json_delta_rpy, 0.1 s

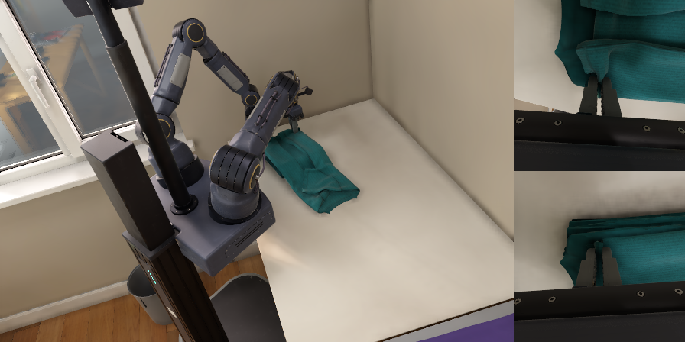R 586 112 77, 0 1 -100, -32 -95 -1, 8. L 439 162 78, 0 1 -100, -32 -95 -1, 5. Base. Camera -437 -996 1048, 46 65 -60, 70 -69 -20

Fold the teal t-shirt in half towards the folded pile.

{"right": {"position": {"x": 0.2, "y": 0.3, "z": -0.3}}, "left": {"grip": 0.00}}
